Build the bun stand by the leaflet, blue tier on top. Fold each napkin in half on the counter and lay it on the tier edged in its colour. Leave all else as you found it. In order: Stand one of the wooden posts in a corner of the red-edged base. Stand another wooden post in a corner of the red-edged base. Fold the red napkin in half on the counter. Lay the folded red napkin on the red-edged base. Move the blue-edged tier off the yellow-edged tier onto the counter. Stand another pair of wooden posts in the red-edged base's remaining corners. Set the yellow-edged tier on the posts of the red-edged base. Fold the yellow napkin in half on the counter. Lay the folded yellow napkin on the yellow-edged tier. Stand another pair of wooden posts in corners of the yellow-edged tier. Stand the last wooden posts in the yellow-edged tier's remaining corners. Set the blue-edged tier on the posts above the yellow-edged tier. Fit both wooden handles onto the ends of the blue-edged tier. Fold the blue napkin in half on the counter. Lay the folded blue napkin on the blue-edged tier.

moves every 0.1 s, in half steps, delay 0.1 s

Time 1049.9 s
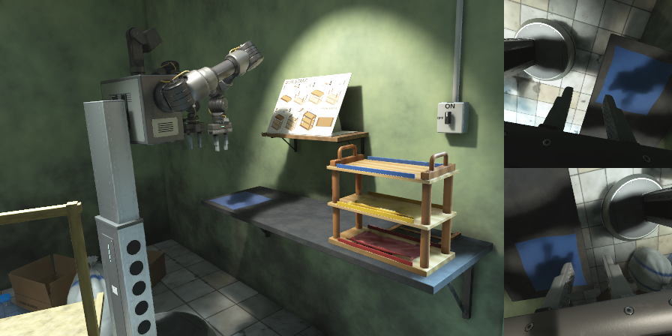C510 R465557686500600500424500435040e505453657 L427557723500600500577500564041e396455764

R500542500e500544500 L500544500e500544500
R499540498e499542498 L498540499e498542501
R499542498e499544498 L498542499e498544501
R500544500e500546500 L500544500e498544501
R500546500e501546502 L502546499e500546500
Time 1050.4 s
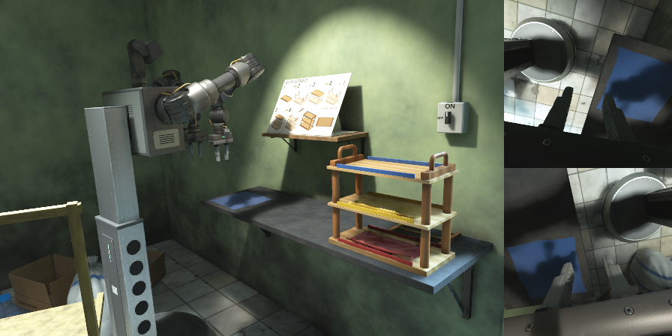C510 R465568686500600500424500436040e505464656 L427568723500600500577500564041e396467764

R500546500e501546502 L500546500e502546499
R500542500e500542500 L500542500e500542500
R498540501e500542500 L500540500e500540500
R498542501e500542500 L500540500e500542500
R500542500e500542500 L500540500e500542500
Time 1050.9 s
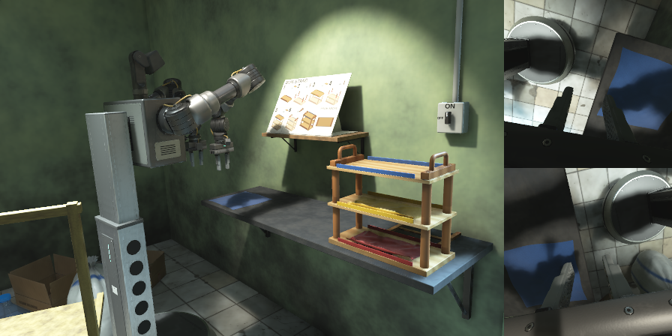C510 R465580686500600500424500436040e505476657 L427580723500600500577500564041e396478764

R500538500e499538498 L500538500e498538501
R500540500e499540498 L500540500e500540500
R500542500e500542500 L498542501e500542500
R500540500e500540500 L500542500e500542500
R500534500e499536496 L500534500e498536499
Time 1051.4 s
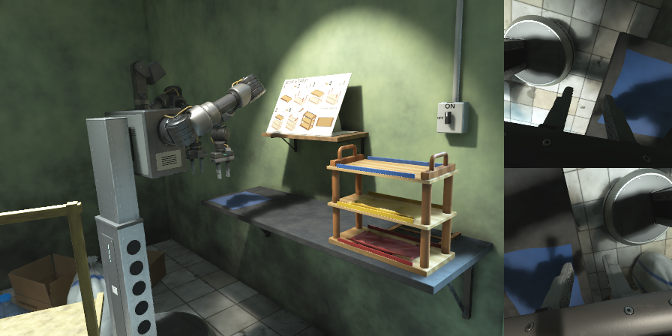C510 R465590687500600500424500436040e505486657 L427590723500600500577500564041e396488764

R500524500e498526494 L499524498e495526497
R499510498 L499510498
hold
hold
hold
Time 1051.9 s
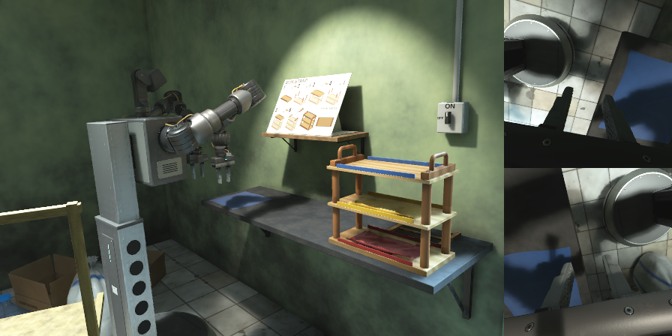C510 R465594686500600500424500436040e505489656 L427594723500600500577500564041e395491763

hold
R508510512 L512510513
R517520524 L524520527
R530534541500502500500 L541532543500502500500
R540542553500504500500 L553542556
